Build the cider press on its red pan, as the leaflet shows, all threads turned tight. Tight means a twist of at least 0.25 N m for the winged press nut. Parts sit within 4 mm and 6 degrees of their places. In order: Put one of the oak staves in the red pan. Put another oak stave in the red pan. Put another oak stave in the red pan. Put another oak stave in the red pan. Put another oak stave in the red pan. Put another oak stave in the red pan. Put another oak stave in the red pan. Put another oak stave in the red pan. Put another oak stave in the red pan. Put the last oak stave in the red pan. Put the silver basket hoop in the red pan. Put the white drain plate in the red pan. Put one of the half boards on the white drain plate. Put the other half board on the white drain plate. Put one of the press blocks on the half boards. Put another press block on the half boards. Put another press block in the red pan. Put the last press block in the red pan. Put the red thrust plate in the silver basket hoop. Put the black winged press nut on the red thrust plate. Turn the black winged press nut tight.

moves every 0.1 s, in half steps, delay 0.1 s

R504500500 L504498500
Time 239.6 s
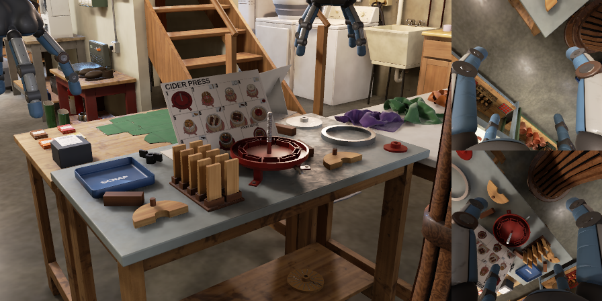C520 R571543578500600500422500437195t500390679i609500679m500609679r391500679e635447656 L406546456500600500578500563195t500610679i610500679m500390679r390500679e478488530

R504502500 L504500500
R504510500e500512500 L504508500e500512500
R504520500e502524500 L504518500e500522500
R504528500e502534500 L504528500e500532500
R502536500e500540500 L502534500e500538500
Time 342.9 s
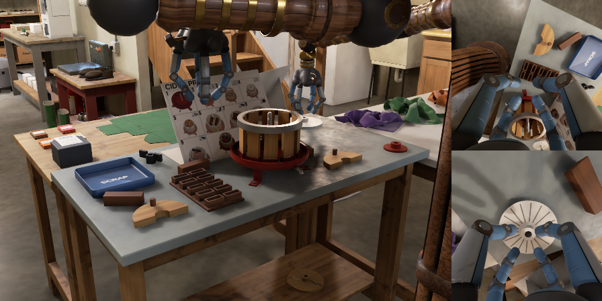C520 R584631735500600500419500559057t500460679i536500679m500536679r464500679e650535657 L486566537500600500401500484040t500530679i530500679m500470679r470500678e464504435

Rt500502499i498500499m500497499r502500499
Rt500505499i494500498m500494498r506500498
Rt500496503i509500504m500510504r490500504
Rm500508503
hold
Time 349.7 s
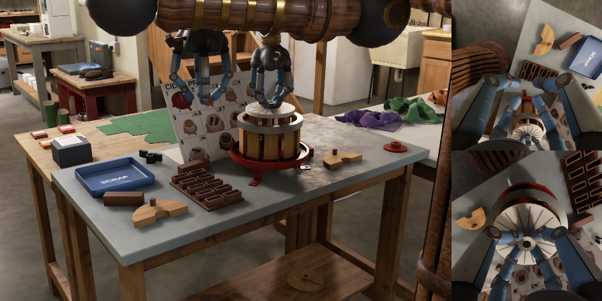C520 R535590608501600499419501559027t500476678i523500677m500523678r476500678e628511654 L486566537500600500401500484040t500530679i530500679m500470679r470500678e464504435

R504562500e492534497
R504580500e494544496
R502590500e492550495
R502586498e489548493
R504572498
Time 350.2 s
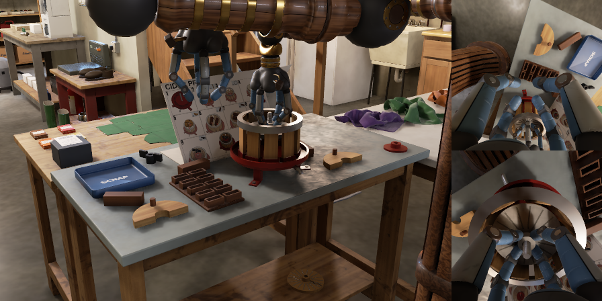C520 R535609608501600499419502559027t500476678i523500677m500523678r476500678e627521653 L486566537500600500401500484040t500530679i530500679m500470679r470500678e464504435

R504556500
R504544500
R504526500
R504510500
hold
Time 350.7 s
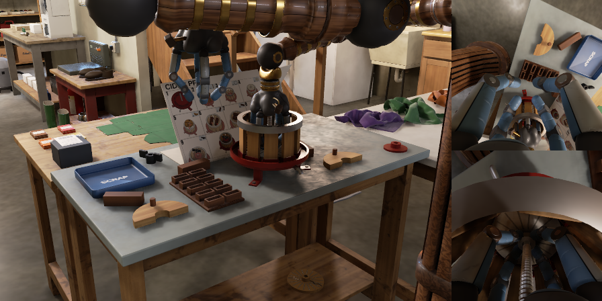C520 R535625608501600499419501559027t500476678i523500677m500523678r476500678e626530652 L486566537500600500401500484040t500530679i530500679m500470679r470500678e464504435

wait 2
R502498500t500508496i490499495m500488494r511500494
Rt500501500i499500500m500499500r501500500
Rt500499500i501500500m500501500r499500500
R504498500t500499500i501500500m500502500r499500500
Rt500498499i502500499m500502499r498500499
Rt500498499i502500499m500502499r498500499
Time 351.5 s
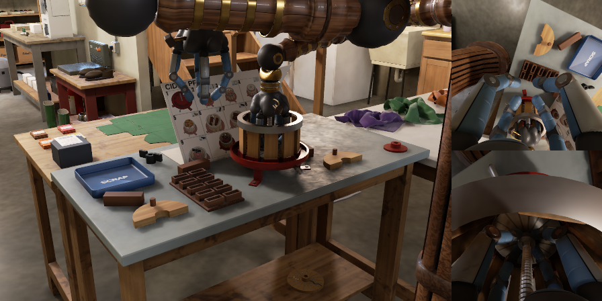C520 R535625608501600499419501559031t500474679i525500678m500525679r474500678e626530652 L486566537500600500401500484040t500530679i530500679m500470679r470500678e464504435

Rt500494500i506500500m500506500r494500500
R502494498
R502470498i505500501m500505501e494482500
R502440500r498500501e498466504
R504412500e500450506
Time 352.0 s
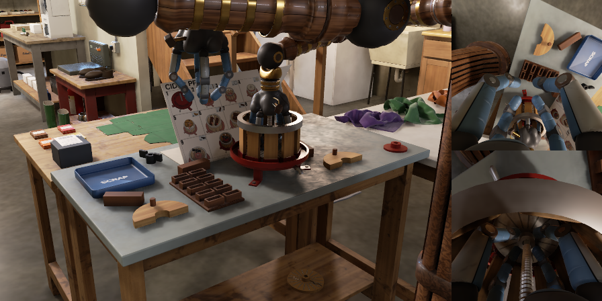C520 R535623607501600499419501559043t500468678i531500678m500531678r469500678e626529652 L486566537500600500401500484040t500530679i530500679m500470679r470500678e464504435

R504394500e502444506
R502386500t500499500e500438504
R508392501500496500500t500502500i499500500m500498500r503500500
R533422510500472498500t500504500i496500500m500496500r505500500
R560456520500446498500
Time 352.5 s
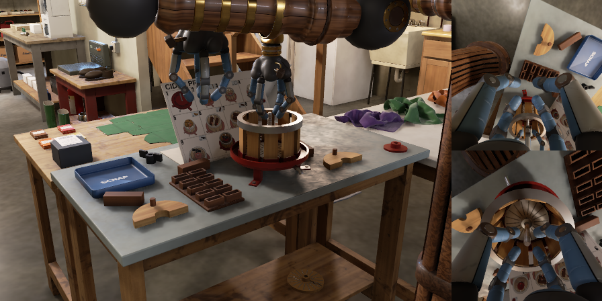C520 R535595608500600500419500558045t500468679i532500678m500532679r468500679e629513654 L486566537500600500401500484040t500530679i530500679m500470679r470500678e464504435

R582486528498428500500t500504500m500496500e578488518
R593500531498420500500t500501500m500497499r503500499e588496517
R595508531500418500500t500507497i491500496m500490495r511500495e593504515
R594512529500418500500t500501500i499500500m500499500r501500500e593502509
R592520529500418500500t500505498i493500497m500493497r507500497e597506505
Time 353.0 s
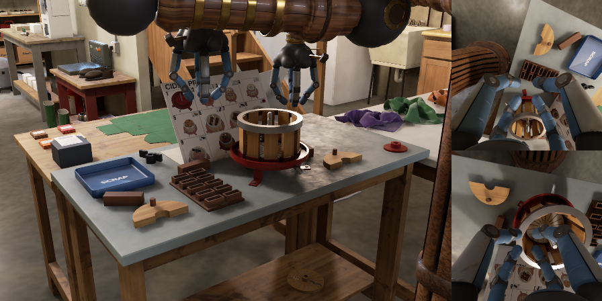C520 R557590615500600500400500494032t500474678i527500678m500526677r475500678e651509659 L486565537500600500401500484040t500530679i530500679m500470679r470500678e464504435

R591526531500416500500t500497502i503500503m500504503r495500503e592510499
R590538529500418498500i502500502e588516495
R586552528502422498500e584518494
R578570526502426500500e573524490 Le498500506
R568582523500432500500e561528489 Le498496506
